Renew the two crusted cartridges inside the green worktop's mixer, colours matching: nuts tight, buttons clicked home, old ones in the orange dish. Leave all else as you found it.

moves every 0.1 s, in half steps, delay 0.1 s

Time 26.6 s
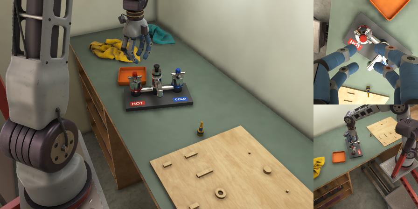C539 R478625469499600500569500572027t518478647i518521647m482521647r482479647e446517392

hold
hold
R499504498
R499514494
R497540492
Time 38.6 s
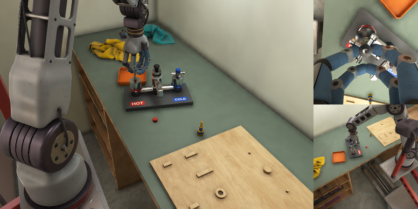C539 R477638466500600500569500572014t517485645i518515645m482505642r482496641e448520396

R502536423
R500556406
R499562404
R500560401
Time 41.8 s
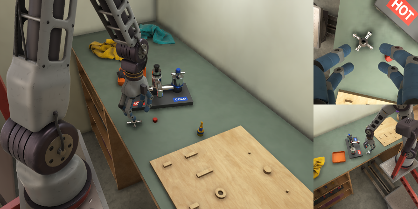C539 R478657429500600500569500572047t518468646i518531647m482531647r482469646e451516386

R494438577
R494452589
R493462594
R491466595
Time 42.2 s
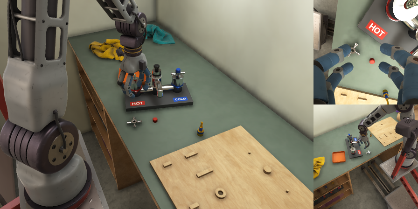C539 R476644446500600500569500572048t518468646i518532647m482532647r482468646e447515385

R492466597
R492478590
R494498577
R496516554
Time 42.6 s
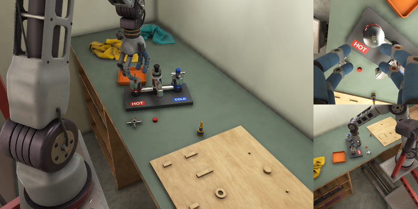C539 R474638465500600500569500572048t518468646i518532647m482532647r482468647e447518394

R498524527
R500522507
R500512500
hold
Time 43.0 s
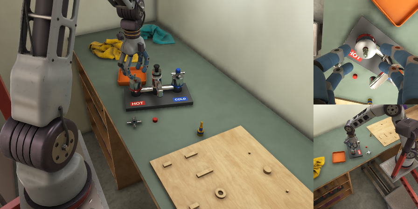C539 R474643470500600500569500572048t518468646i518532647m482532647r482468647e448522401

hold
hold
R500518500
R500536500
R500550500
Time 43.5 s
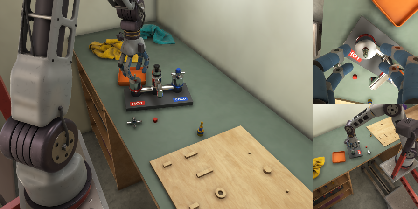C539 R474644470500600500569500572048t518468646i518532647m482532647r482468647e448522401

R499552498t500501500i500498500m500498500r500502500
R499540498t500505500i500495500m500495500r500505500
R500522500i500495500
R500508500t500505500i500495500m500495500r500505500
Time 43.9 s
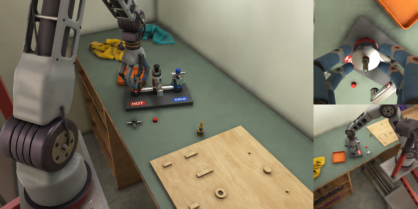C539 R474654470500600500569500572042t518471646i518529647m482529647r482471647e450526407

Rt500505500i500495500m500495500r500505500
Rt500505500i500495500m500495500r500505500
Rt500499500i500498500m500499500r500505500
Rt500503499i500495499m500496499r500504499
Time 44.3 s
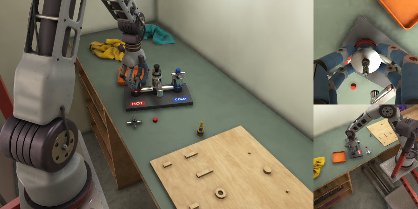C539 R474655470500600500569500572034t518475647i518525647m482525647r482475647e450526407

Rt500508497i500487496m500488496r500511496
Rt500513496i500481494m500482494r500517494
Rt500510497i500485495m500486496r500513496
R500496500
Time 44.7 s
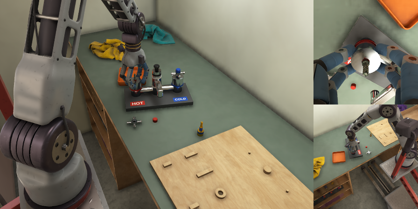C539 R474655470500600500569500572031t519476646i518524646m482523646r482477646e450526407

R500482500
R500462500
R501432502
R501410502
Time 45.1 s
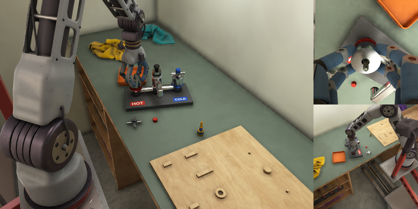C539 R474649470500600500569500572031t519476646i518523646m482523646r482477646e449523403

R500396500
R501394494500502500500
R506404475500508500500
R513428452500516500500t500511497i500485495m500485495r500515495
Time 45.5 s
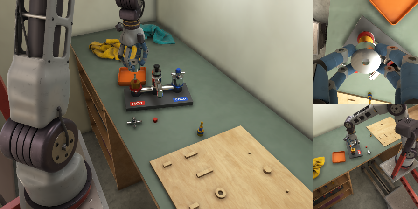C539 R474628469500600501570500571031t519476646i518523646m482523646r482477646e445517391

R518480430498522501500
R521530416497526499500
R522560414497528499500
R522564414500528500500i500484494m500484495
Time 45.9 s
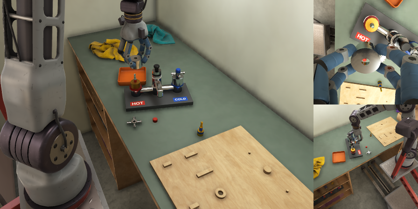C539 R477625457500600500579500561031t519476646i518523646m482523646r482477646e444514383

R521568416500526500500t499513496i500482493m500482494r500517494
R520568415500526500500i500481493r500519494
R521566416499526498500
R521566416499526498500
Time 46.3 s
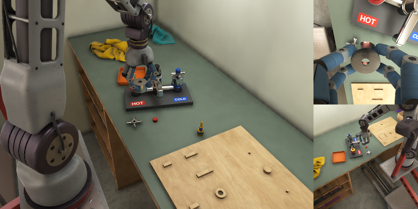C539 R482641436499600500591500542030t519476646i518523646m482523646r482477646e447513378

R521566416500526500500
R521566416500526500500
R519568420499524498500
R516570427499522498500
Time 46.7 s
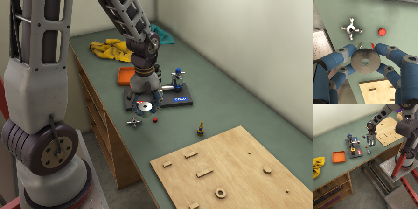C539 R487653421500600501597500526030t519476646i518523646m482523646r482478646e452514378

R512564450500516500500
R506554475
R502538492
R501522497
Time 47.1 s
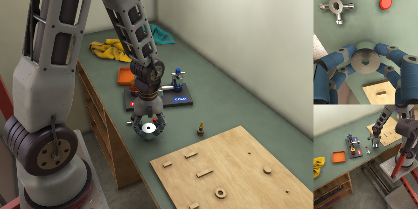C539 R489667410500600500599500515030t519476646i518523646m482523646r482478646e462518382

R500510500
hold
hold
hold
Rt500507498i500490497m500491497r500509497
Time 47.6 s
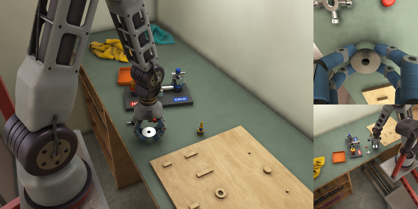C539 R489670410500600500599500515030t519476646i518523646m482523646r482478646e464520385

R500498500t500499500i500499500m500499500r500501500
Ri500501500m500501500r500499500
hold
Rt500499500m500501500r500500499
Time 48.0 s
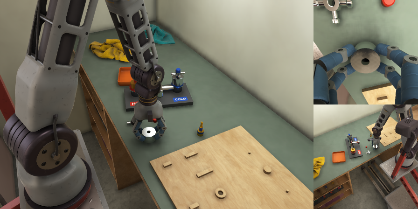C539 R489670410500600500599500515034t519475646i518525646m482524646r482476647e464519384

Ri500501500r500499500
Rt500495500i500505500m500505500r500495500
Rt500493500i500508500m500508500r500492500
Rt500495500i500506500m500506500
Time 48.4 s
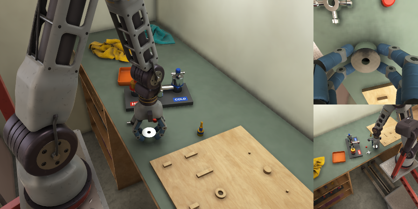C539 R489670410500600500599500515040t519471646i518528646m482527646r482473646e464519384

R500492500i500503500r500497500
R500476500
R499452503500502500500
R498428508
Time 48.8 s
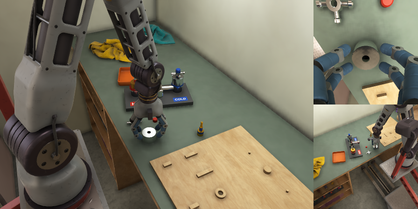C539 R489666410500600500599500515048t519468646i518532646m482532646r482468646e462518383

R495414522500506500500t499503500i500497500m500497500r500503500
R490416544500514500500t499505500i500495500m500495500r500505500
R486432568498522501500
R480454585498526501500t500504499i500494499m500495499r500505499
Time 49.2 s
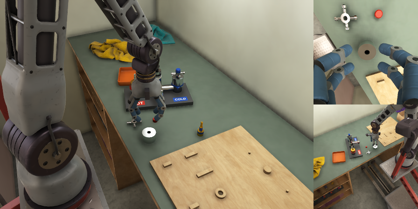C539 R487649416500600500600500508041t518471646i518529647m482529646r482471646e450512373

R476472597500530500500t501500500i500499500m500499500r500500501
R474482603500532500500t500502500i500496500m500496500r500504500
R476486602500532500500t500500501i500501501m500501501r500499501
R476486602500532500500
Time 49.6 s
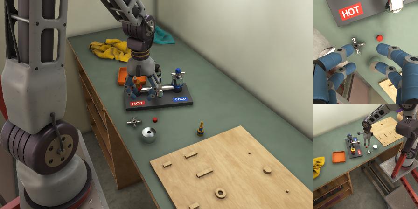C539 R482643437500600499599500486035t518474646i518525646m482525646r482474647e448513379

R474486603502532499500i500502500
R474488603502532499500
R476488597501530502500
R479492591501528502500
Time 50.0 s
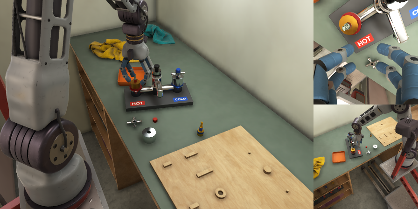C539 R477640458501600499593499463037t518473647i518527647m482527647r482473647e447517390

R482504570502522499500
R490518537502512499500
R497522511
R501514502
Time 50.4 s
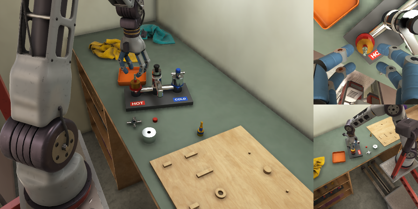C539 R474642470500600500587500451038t518473647i518527647m482527647r482473647e448521399

hold
hold
R500520500
R498540501
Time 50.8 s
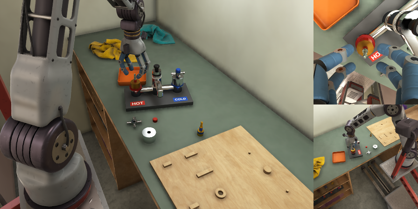C539 R474643470500600500587500452038t518473647i518527647m482527647r482473647e448522400

R498556501
R499556498t500502500i500498500m500498500r500503500
R499544498t500506500i500495500m500495500r500506500
R500524500m500495500
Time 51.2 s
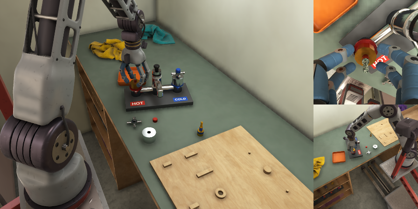C539 R474654470500600500588500452036t518474647i518526647m482526647r482474647e450526406

R500510500t500506500i500495500m500495500r500506500
Rt500506500i500495500m500495500r500506500
Rt500503500i500495500m500495500r500506500
Rt500500499i500495500m500494500r500501500
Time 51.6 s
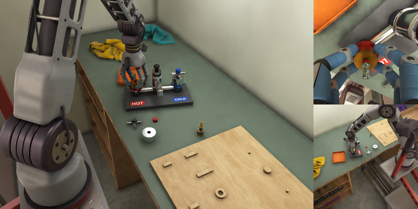C539 R474656470500600500588500452024t518481647i518521647m482520647r482480647e450527408

Rt500506498i500493498m500493498r500508497
Rt500516494i500482492m500481492r500521491
Rt500524490i500472486m500471485r500532484
Rt500524489i500470485m500469484r500533483
R500498500500496500500r500531484
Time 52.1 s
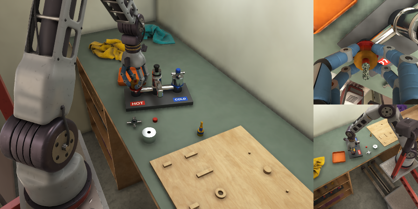C539 R474656470500600500588500452018t519484646i518517646m482517646r482484646e450527408

R500498500500472500500
R502498499500442500500
R502498499500414500500i500470485
R500498500500396500500
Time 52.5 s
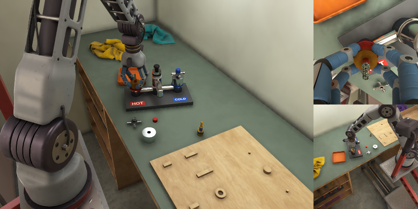C539 R474656470500600500598500478017t520484646i518518646m482516646r482484646e450527408

R500498500500386500500
R500498500498384501500
R500498500498384501500
R500498500501386502500
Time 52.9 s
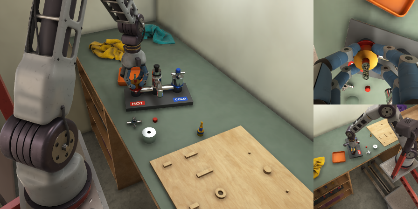C539 R474656470500600500583500556017t520484646i518518646m482516646r482484646e450527408

R500498500501386502500
R500498500500384500500
R500498500500384500500
R500498500500384500500
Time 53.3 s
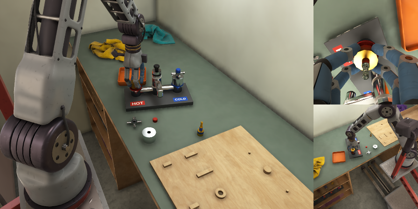C539 R474656470500600500514500599017t520484646i518518646m482516646r482484646e451527408

R500498500498384501500
R499498498498384501500
R499498498501386502500
R499498498501386502500
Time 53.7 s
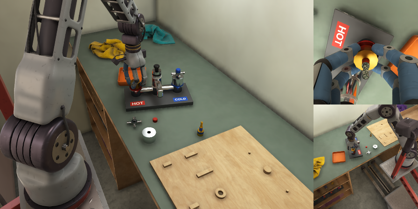C539 R474656470500600500436500577017t520484646i518518646m482516646r482484646e451527408

R499498498500384500500t498521490i501470485m501471485r501530485
R499500498500384500500i501470485m501471485r501530485
R499500498500386500500i501470485m501471485r501530485
R499500498498386501500i501470485m501471485r501530485
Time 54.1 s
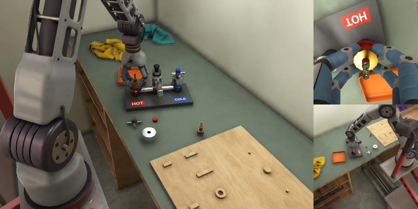C539 R474656471500600500400500494017t520484646i518518646m482516646r482484646e451527408

R501500497498384501500i502470485m502471485r502530485
R501500497500386500500t499516493i501477490m501477490r501523490
R501500497501402502500t499506498i500492497m500492497r500508497
R501500497500422500500t500499500i500500501m500500501r500500501
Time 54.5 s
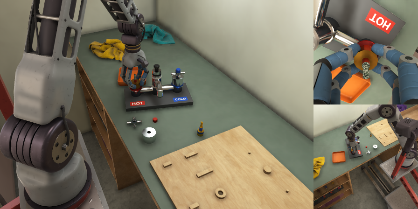C539 R474656471500600500428500430018t520484646i518518646m482516646r482484646e450527408

R502498499500454500500i500501500m500501500r500499500
hold
Rt500500499i500500499m500500499r500500499
R502500499500506500500t500497499i500502499m500502499r500498499
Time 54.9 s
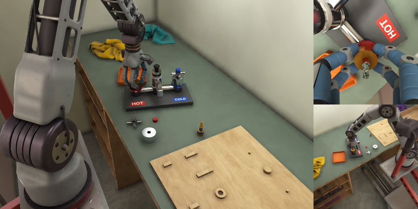C539 R474656470500600500451500413022t520482647i518520646m482519647r482481647e450527407

R502500499500528500500t499493500i500506500m500506500r500493500
R500500500500554500500t499492500i500508500m500507500r500492500
R500500500499584498500t499496501i500505501m500506500
R500500500499604498500i500501500m500502500r500498500
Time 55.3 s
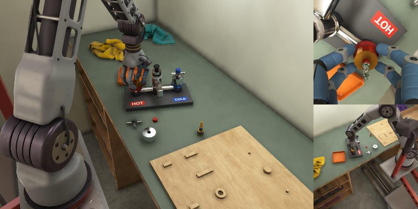C539 R474656470500600500429500429035t519475646i518526646m482525646r482475647e451527407

R500500500500612500500r500501500
R500500500500614500500
R500500500500616500500i500499500
R500500500500616500500
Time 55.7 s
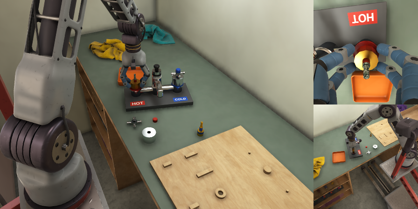C539 R474656470500600500400500503035t519475647i518526646m482526646r482474647e451527407

R500500500500616500500
R500500500500614500500
R500500500500614500500
R500500500500616500500
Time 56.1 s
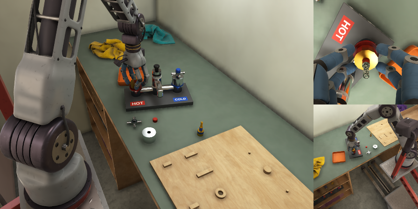C539 R474656470500600500435500576035t519475647i518526646m482526646r482475647e451527407

R500500500499616498500
R500500500499614498500
R500500500500614500500
R500500500500616500500
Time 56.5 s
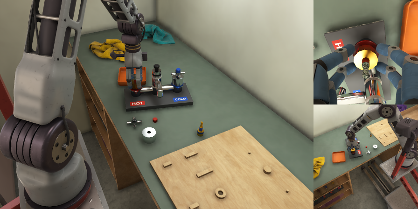C539 R474656470500600500513500599035t519475647i518526646m482526646r482475647e450527407

R500500500500616500500
R500500500500614500500
R500500500500614500500
R500500500499616498500
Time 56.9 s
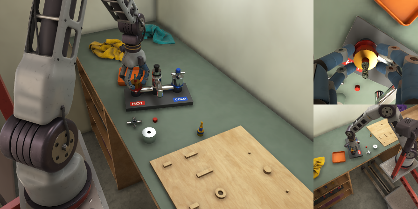C539 R474656470500600500582500557035t519475647i518526646m482526646r482475647e451527407

R500500500499616498500
R500500500500614500500
R500500500500614500500
R500500500499616498500
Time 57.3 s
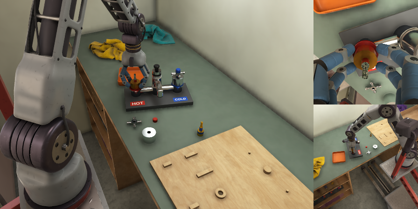C539 R474656470500600500597500478035t519475647i518526646m482526646r482475647e451527407

R500500500499616498500
R500500500500614500500
R500500500500614500500
R500500500499612498500t500502500i500499500m500499500r500502500
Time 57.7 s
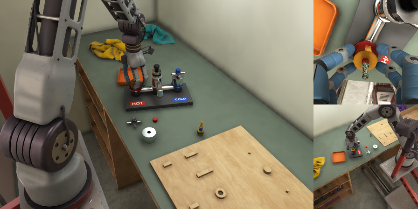C539 R474656470499600500549500413035t519475647i518526646m482526646r482475647e451527407

R500500500499596498500t500506500i500496500m500495500r500505500
R498500501499574498500
R500500500500542500500t500506500i500496500m500495500r500505500
R500500500t500506500i500496500m500495500r500505500
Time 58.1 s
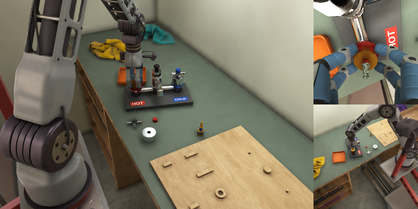C539 R474656470500600500488500401026t519480647i518522646m482522646r482479647e451527408

Rt500501499i500496500m500495500r500505500
Rt500499499i500496500m500501500r500499500
Rt500506498i500496499m500494498r500506498
Rt500515495i500485494m500483493r500518493
R500500500500496500500t500519493i500478491m500476490r500526489
